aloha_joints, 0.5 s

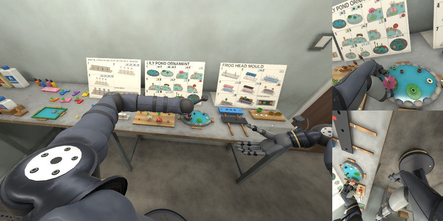R joints 54 29 -40 76 100 -93 117, 557 -62 129, -21 98 -4, -9 -6 -99, 96, tips 15 -12 123, 21 106 124, 4 106 125, -13 107 122, -28 104 102. L joints 70 46 -83 102 34 -81 119, 619 229 40, 27 -23 -93, -63 -78 1, 22, tips 14 -20 125, 15 -70 125, 7 -44 68, -10 -41 60, -22 -40 55. Torso joints 628. Base. Head 35 42. Camera 119 48 546, 61 43 -67, 57 -82 0
[1.226, 0.794, -1.454, 1.777, 0.588, -1.415, 2.083, 0.23, 0.014, -0.020, 0.125, 0.015, -0.070, 0.125, 0.007, -0.044, 0.068, -0.010, -0.041, 0.060, -0.022, -0.040, 0.055, 0.936, 0.498, -0.704, 1.324, 1.749, -1.619, 2.042, 1.00, 0.015, -0.012, 0.123, 0.021, 0.106, 0.124, 0.004, 0.106, 0.125, -0.013, 0.107, 0.122, -0.028, 0.104, 0.102, 0.628, 0.000, 0.000, 0.000, 0.611, 0.734]

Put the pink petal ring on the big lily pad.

[1.226, 0.794, -1.454, 1.777, 0.588, -1.415, 2.083, 0.28, 0.014, -0.016, 0.125, 0.015, -0.074, 0.125, 0.007, -0.044, 0.068, -0.010, -0.041, 0.060, -0.021, -0.040, 0.055, 0.935, 0.498, -0.704, 1.324, 1.749, -1.619, 2.042, 1.00, 0.015, -0.012, 0.123, 0.021, 0.106, 0.124, 0.004, 0.106, 0.125, -0.013, 0.107, 0.122, -0.028, 0.104, 0.102, 0.628, 0.000, 0.000, 0.000, 0.611, 0.734]
